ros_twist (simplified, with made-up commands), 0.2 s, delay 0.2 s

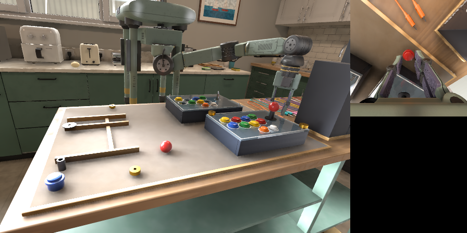R 725 332 73, -1 -1 -100, 80 61 -1, 31. Base. Camera 1235 -357 305, -85 38 -38, 38 92 8

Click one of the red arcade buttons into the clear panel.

twist: {linear: {x: 0.001, y: -0.003, z: -0.015}, angular: {x: 0.02, y: -0.02, z: 0.00}}
gripper: {position: 0.034}
cmd_vel: {linear: {x: 0.000, y: 0.000}, angular: {z: 0.00}}
